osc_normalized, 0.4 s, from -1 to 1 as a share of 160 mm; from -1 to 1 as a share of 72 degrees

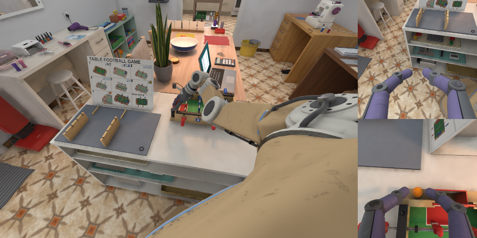R 557 -414 95, 42 38 -83, 66 -75 -1, 28, tips 0 -23 146, 0 22 146. L 407 382 215, 63 -44 -64, -57 -82 0, 17, tips 0 17 146, 0 -17 146. Base. Head -40 48. Camera 79 -50 653, 51 -43 -74, -64 -77 0

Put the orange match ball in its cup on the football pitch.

[-0.013, -0.009, 0.043, 0.000, 0.000, 0.000, 0.36, 0.000, -0.066, 0.000, 0.000, 0.066, 0.001, 0.000, 0.002, -0.001, 0.000, 0.000, 0.000, 0.72, 0.000, 0.000, 0.000, 0.000, 0.000, 0.000, 0.000, 0.000, 0.000, 0.000, 0.000]
